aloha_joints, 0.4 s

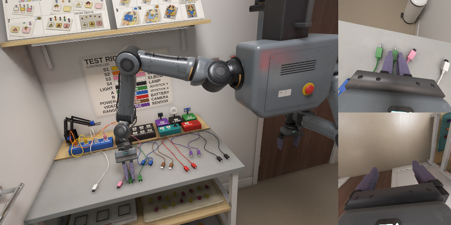R joints -46 -7 7 132 -10 -86 0, 175 -260 691, 0 0 -100, 0 100 0, 94. L joints -35 116 -41 99 -50 21 97, 38 652 818, -62 -2 -79, -3 100 0, 15. Torso joints 453. Base. Camera -687 553 1431, 90 -13 -41, -19 -98 -10
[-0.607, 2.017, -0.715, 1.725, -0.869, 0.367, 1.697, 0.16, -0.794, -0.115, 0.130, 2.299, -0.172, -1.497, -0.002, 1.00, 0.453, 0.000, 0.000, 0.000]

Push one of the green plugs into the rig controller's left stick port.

[-0.444, 2.092, -0.897, 1.813, -0.745, 0.359, 1.711, 0.00, -0.795, -0.115, 0.129, 2.299, -0.172, -1.497, -0.001, 1.00, 0.453, 0.000, 0.000, 0.000]
